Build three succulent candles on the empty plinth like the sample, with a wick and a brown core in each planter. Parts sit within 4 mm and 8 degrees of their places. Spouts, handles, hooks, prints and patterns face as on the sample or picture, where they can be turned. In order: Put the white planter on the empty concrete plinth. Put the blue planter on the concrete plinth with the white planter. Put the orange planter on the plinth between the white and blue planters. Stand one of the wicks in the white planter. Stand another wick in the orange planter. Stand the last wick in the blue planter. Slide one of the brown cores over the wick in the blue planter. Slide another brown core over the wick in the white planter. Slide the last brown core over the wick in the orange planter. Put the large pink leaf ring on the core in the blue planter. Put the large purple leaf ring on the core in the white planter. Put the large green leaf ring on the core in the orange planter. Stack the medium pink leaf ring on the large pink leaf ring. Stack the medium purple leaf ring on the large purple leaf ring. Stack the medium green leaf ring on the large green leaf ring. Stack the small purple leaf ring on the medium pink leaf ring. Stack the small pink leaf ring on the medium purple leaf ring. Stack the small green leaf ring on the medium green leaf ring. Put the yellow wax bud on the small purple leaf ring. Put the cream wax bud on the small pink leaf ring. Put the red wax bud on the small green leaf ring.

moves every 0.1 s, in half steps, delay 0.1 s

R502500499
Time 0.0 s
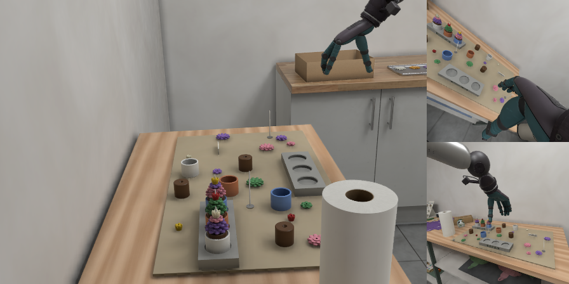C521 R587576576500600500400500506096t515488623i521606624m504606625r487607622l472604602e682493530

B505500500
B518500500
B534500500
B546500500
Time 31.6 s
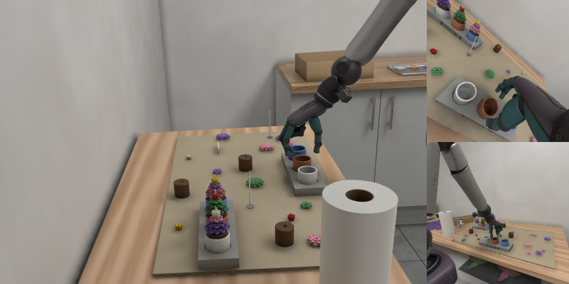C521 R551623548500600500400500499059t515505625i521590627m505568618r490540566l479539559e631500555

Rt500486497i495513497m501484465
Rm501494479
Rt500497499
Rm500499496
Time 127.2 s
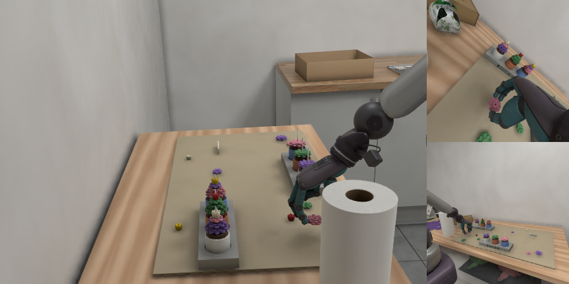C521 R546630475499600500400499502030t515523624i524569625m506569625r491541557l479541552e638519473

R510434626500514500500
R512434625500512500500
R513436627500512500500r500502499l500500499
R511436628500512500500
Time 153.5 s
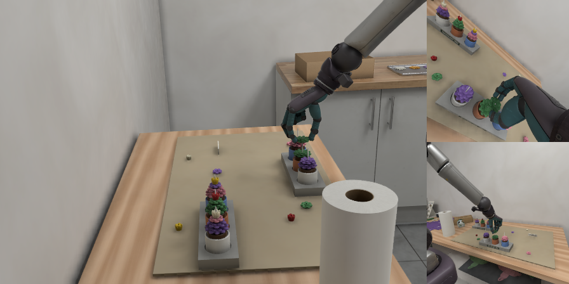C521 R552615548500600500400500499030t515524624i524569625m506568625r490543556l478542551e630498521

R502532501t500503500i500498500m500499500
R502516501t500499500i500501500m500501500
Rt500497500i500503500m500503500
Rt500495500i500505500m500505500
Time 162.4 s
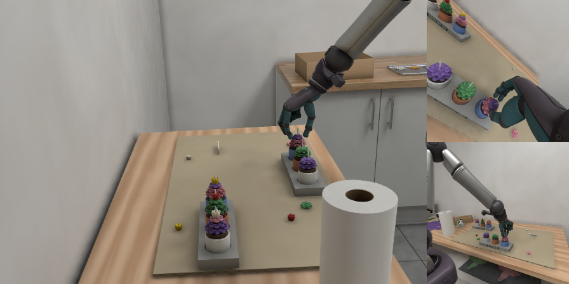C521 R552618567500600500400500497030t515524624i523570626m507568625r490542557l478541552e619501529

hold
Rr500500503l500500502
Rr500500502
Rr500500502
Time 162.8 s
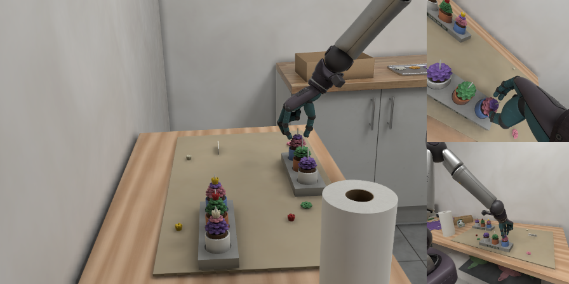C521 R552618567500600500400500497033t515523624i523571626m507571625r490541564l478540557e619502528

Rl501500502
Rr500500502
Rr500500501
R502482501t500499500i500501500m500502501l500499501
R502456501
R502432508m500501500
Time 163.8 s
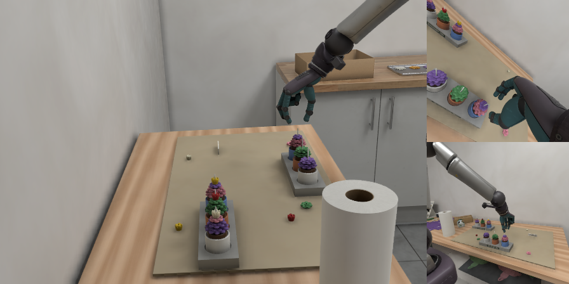C521 R552607571499600500400500497035t515522624i523572626m507572625r490540566l478539559e627498528

R504560603
R504580605
R506590604500502500500
R505592600
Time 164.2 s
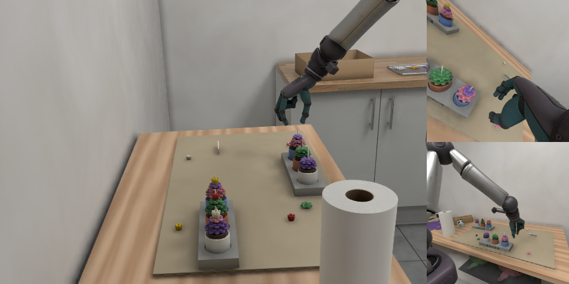C521 R552616587500600500400500497035t515522624i523572626m507572625r490540566l478539559e614504534

R506592596e416574579
R507580583e433568571
R505564563
R506542542
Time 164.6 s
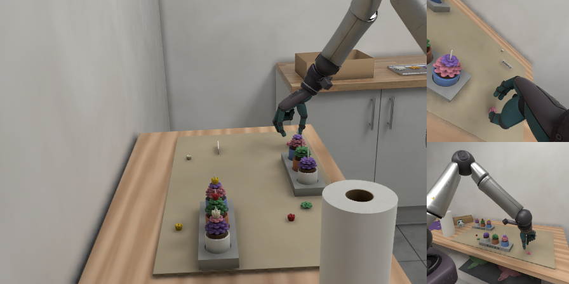C521 R552630602500600500400500498035t515522624i523572626m507572625r490540566l478539559e600515547

R502524522
hold
R501504504
R502502501500502500500
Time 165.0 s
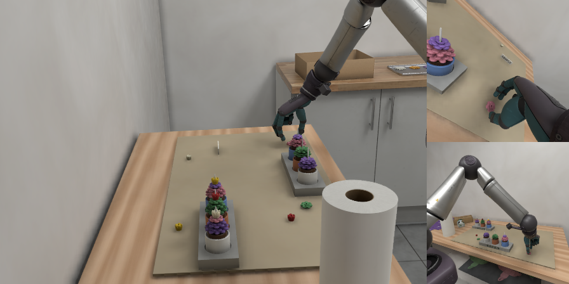C521 R553635606500600500400500498035t515522624i523572626m507572625r490540566l478539559e597520552

hold
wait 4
R501498498
hold
hold
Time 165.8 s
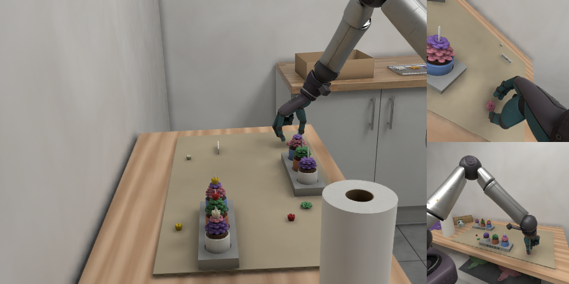C521 R553635607500600500400500499035t515522624i523572626m507572625r490540566l478539559e597520552

R501516498t500506500i500494500m500495500
R501530498
R504530499i500494500m500495500
R502518499t500505500i500494500m500495500
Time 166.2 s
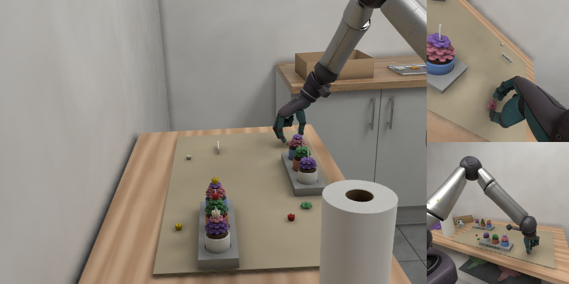C521 R553637606500600500400500499027t515526624i523567626m507568625r490540566l478539559e596521552

Rt500504500i500494500m500495500
Rt500499500i500499499m500495500
Rt501503499i500496499m500499500
Rt501509498i499495499m500499499r500500498l501501499
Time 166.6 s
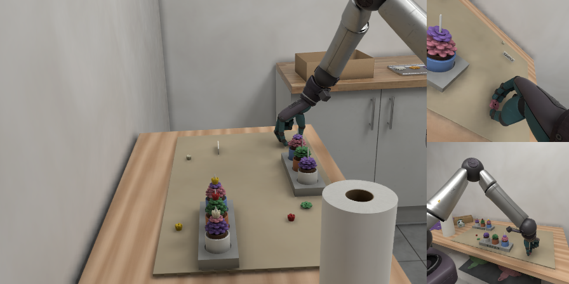C521 R553639606500600500400500499021t514527625i524564626m507564626r490540566l478539559e595522553

R502500499t502514496i499494498m499498498r500500497l501500497
Ri499494498m499496498l501500497
Rt502513497i499493498r500500497l501500497
Rt501512497i499492498m500495498r500500497
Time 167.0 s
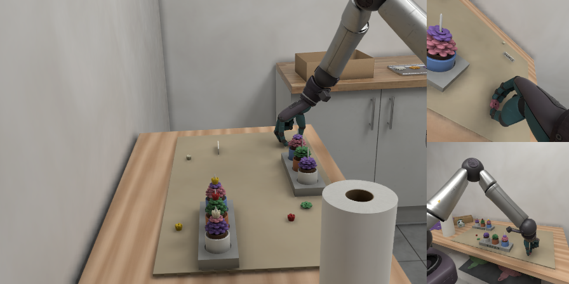C521 R553639606500600500400500499019t515529624i524564626m506564625r490540564l479539557e595522553

Rl500500498
Rr500500497l500500498
R501486496
R503464487500502500500r500501497l500501498
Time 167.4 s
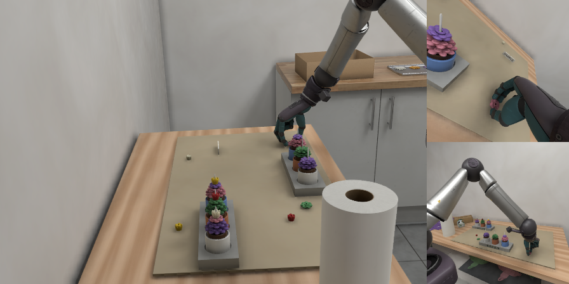C521 R553639606500600500400500499019t515529624i524563626m506564625r490540560l479539554e595522553

R501438466500506500500
R502418439500510500500
R501406415500514500500r499501498l500501499e568424410
R502402402500516500500e585422404
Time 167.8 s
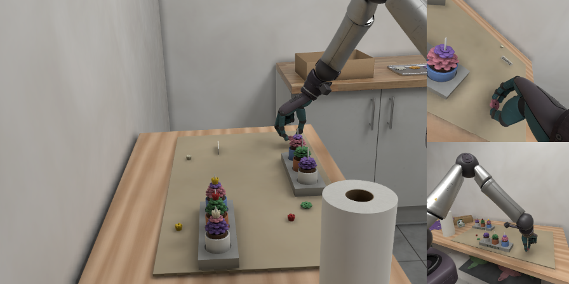C521 R553632602500600500400500502019t515529624i524563626m506564625r490541558l479540552e600516548

R501402394500518500500e600426406
R501402394500518500500e615432414
R500412390500520500500r500502499l500501499
R500428382500522500500
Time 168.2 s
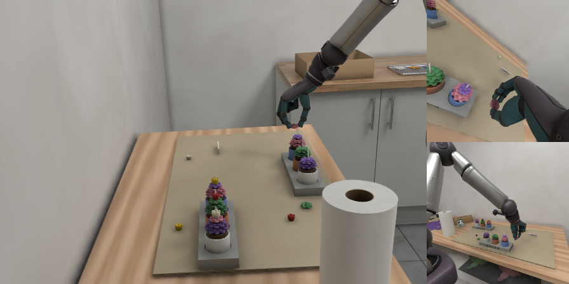C521 R552616585500600500401500511019t515529624i524563626m506564625r490542556l478541552e615503532

R500452373500522500500
R500472365498524501500
R500488365498524501500e567490442
R499496369498522501500e549500430
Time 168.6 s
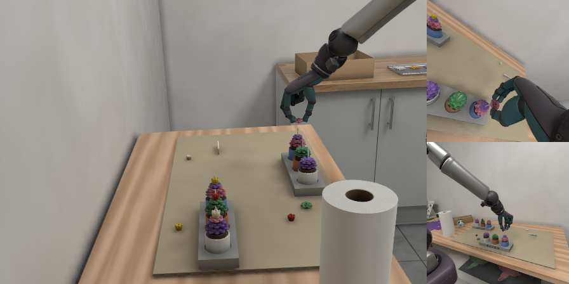C521 R552606565500600500403500523019t515529624i524563626m506564625r490543556l478542551e633497522

R499500376501522502500e537510411
R499500376501522502500e532524385
R500502375501522502500
R501506394498518501500
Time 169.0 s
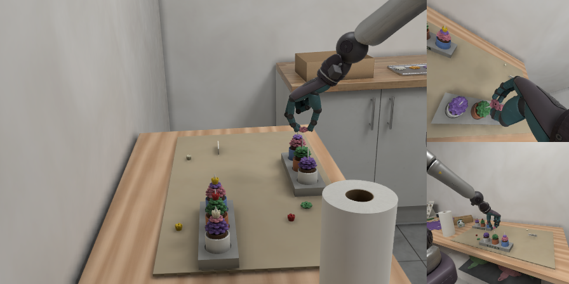C521 R552606545500600500407500536019t515529624i524563626m506564625r490543556l478542551e640498509

R501510421498514501500
R502510454
R502508477
hold
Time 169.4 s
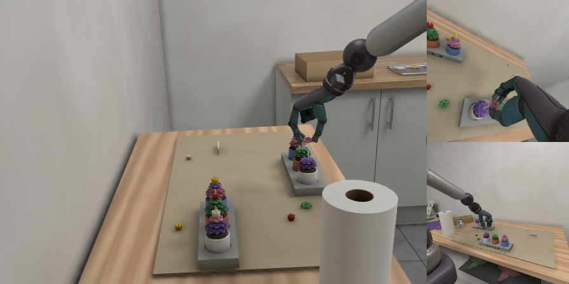C521 R552608530500600500410500544019t515529624i524563626m506564625r490543556l478542551e643504492

R501502496
hold
hold
hold
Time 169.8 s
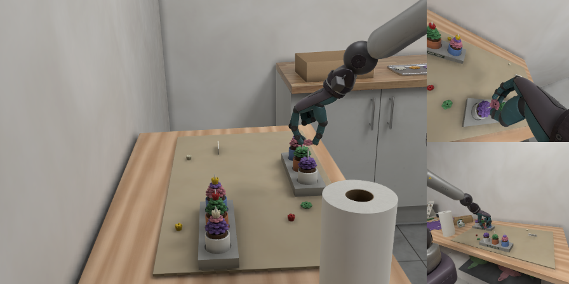C521 R552608529500600500410500544019t515529624i524563626m506564625r490543556l478542551e643505490

hold
hold
hold
R502498506
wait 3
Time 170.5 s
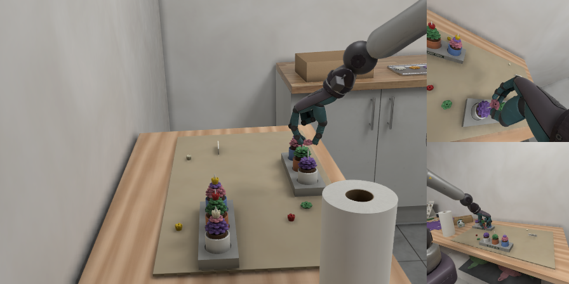C521 R552608529500600500410500544019t515529624i524563626m506564625r490543556l478542551e643505491

R502500501
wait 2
R502510501
R502520501
R503528503
R503532503i498491498m500496499
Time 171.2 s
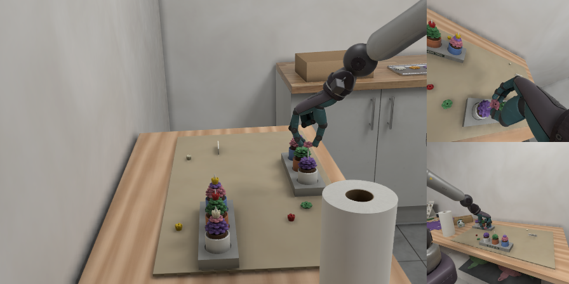C521 R552610529500600500410500544019t515529624i524563626m506564625r490543556l478542551e642505491

R502540501
R502544501t501509498i499493498m500497499
R501534502t500503499i500498499m500499499
Rt500499500i500501500m500501500
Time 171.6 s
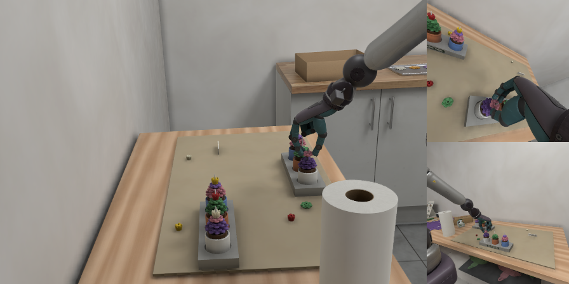C521 R552617529500600500410500544019t514529624i524563626m506564625r490543556l478542551e637505492

Rt500497500i500504500m500503500
Rt500496500i500505500m500505500
Rt501495500i500507499m500506500r500498504l500498503
Rt501497500i500504499m500504500r500499503
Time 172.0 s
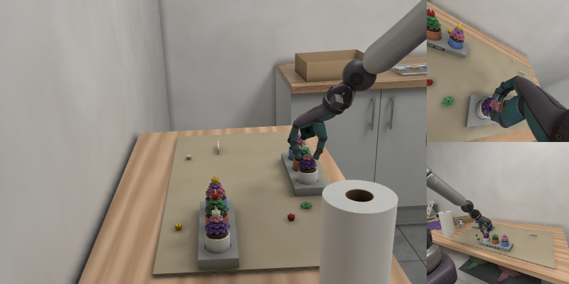C521 R552618529500600500410500544028t514525624i524568626m506568625r490543556l478542551e635505493

Rr500498507l501498506
Rr500499504l501500504
Rl501500502
R502500501r500500502l500500502
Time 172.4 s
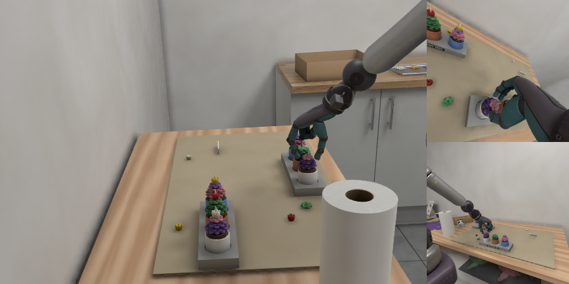C521 R552618529500600500410500544033t515523624i524571625m506571625r490541562l479540557e635505493

Rr500500502
Rr500500502
Rr500500502l500500501
hold
R502482501t500499500i500501500m500501500r500499501l501500501
R502452501
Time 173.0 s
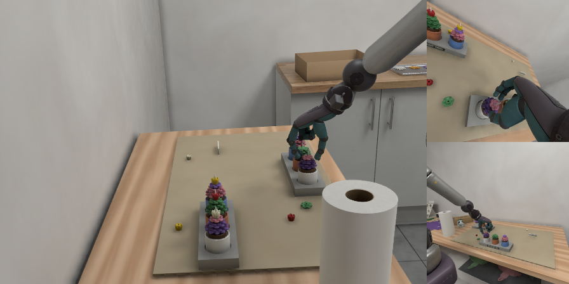C521 R552619529500600500410500544033t515523624i524571625m506571625r490541565l478540559e635505493

R501428496501498502500
R499420488501494502500l500499501
R496438470500484500500
R490468449500472500500
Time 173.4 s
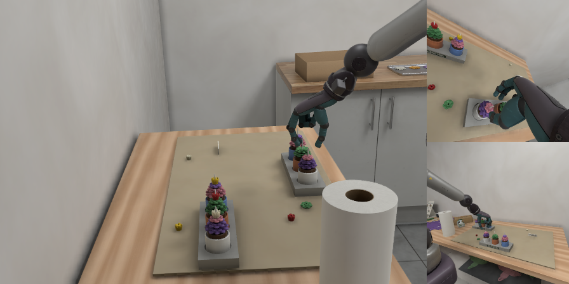C521 R552608527499600500409499542034t515522624i524572625m506572625r490540566l479539560e643504491

R488504433500462500500
R485534423500456500500
R486556427500458500500
R488570433500462500500
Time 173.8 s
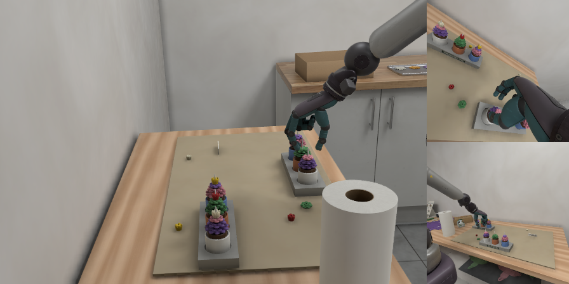C521 R549609517500600500403500523034t515522624i524572625m506572625r490540566l478539560e644502496

R491580444500468500500
R492590457498476501500
R495596466498480501500
R496586472498486501500
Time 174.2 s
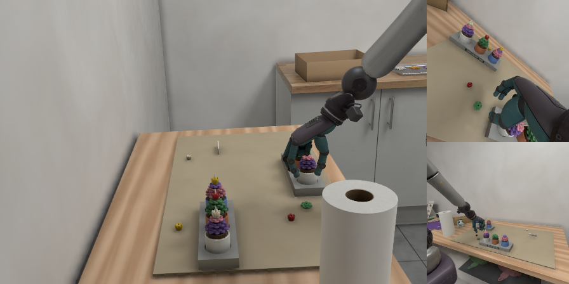C521 R547623508500600501400500506034t515522624i524572625m506572625r490540566l478539560e631501505

R500568477496488501500
R502544485
R502526493498496501500
hold
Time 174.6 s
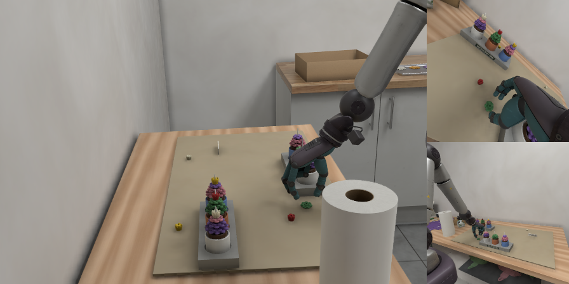C521 R547634504500600500400500499034t515522624i524572625m506572625r490540566l478539560e618505512

hold
hold
hold
R502510501
R502520499t500505500i500496500m500496500
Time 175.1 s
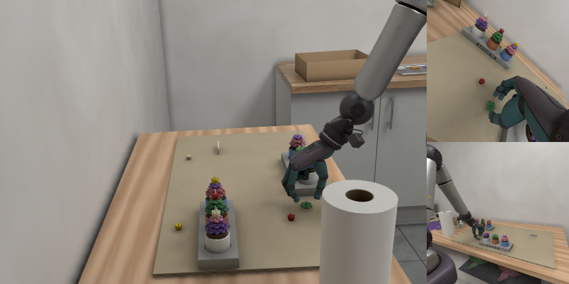C521 R547635504500600500400500499034t515522624i524572625m506572625r490540566l478539560e616506513

R502526499
R502524501m500496500
Rt500504500i500496500m500496500
R502508501t500504500m500496500
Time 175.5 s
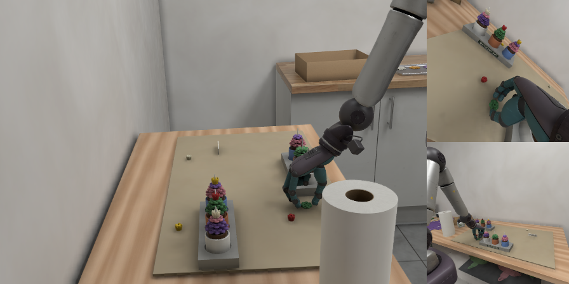C521 R547639504500600500400500499026t515527624i524568625m506567625r490540566l478539560e612507513

Rt500504500i500496500m500496500
Rt500499500i499501500m500501500
Rt500504499i499499500m500499500l500500499
Rt501509498i499497499m500497499r500500498l501500497
Rt501512497i499495499m500495498r500500497
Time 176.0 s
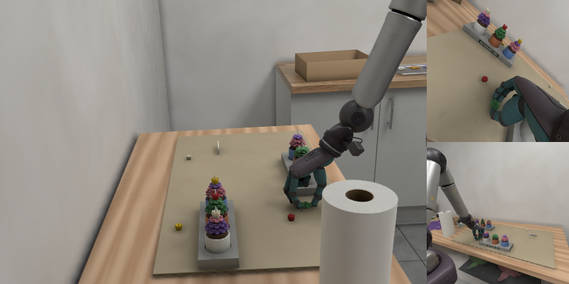C521 R547639504500600500400500499023t515528624i524566625m506566625r490540566l478539560e611508513

Rr500500497l501501497
Ri499494499m500495498r500500497l501501497
Rr500500497
Rr500500497l500500498
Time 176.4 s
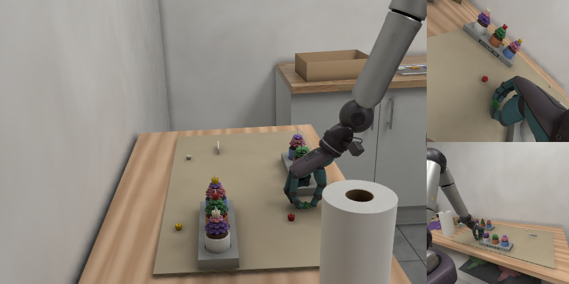C521 R547639504500600500400500499020t515530624i523565625m506565625r490540562l479539556e611508513

Rr500500497l500500498
R503486503
R504464505r500501498l500501498
R504434513500502500500
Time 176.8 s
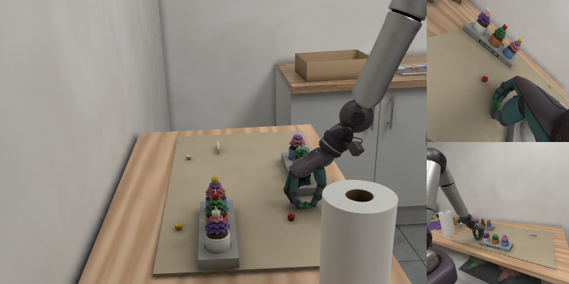C521 R547639504500600500400500499020t515530624i523565625m506565625r490540559l479540553e612508513

R505404526501504502500
R507386542500508500500r500501499l500501499
R509380556498510501500
R512386572498514501500
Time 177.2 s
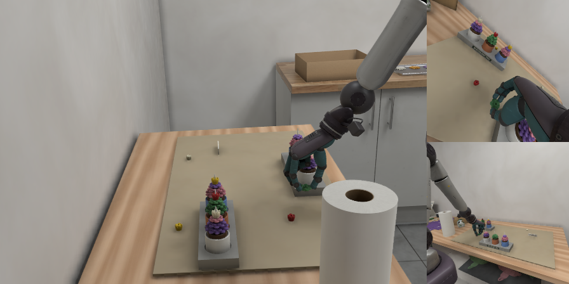C521 R547626507500600501400500501020t515530624i523565625m506565625r490541558l478541552e624502512

R512398588498516501500t500510497i500495498r499501499
R515422606500520500500
R515450622500524500500
R518476632502526499500
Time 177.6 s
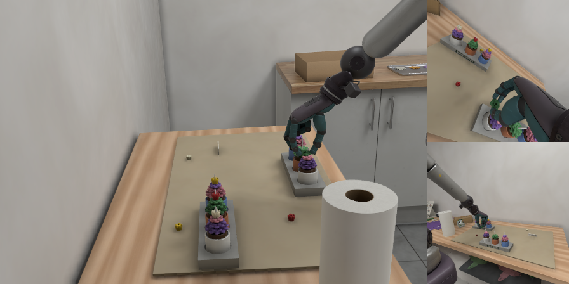C521 R549609520499600500400499509019t515530624i524565625m506565625r490542556l478541551e640497512

R517492634502526499500
R516504618502522499500
R513512590500516500500
R508514558500510500500
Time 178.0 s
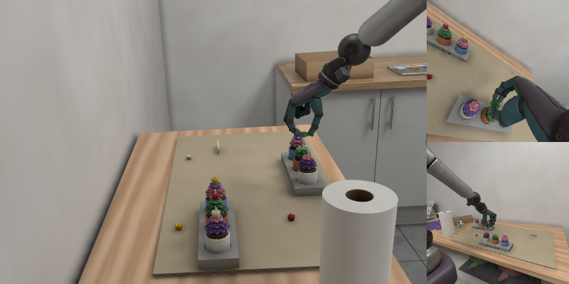C521 R551607540500600500403500523019t515530624i524565625m506565625r490542556l478541551e641496518

R505512534500506500500
hold
hold
hold
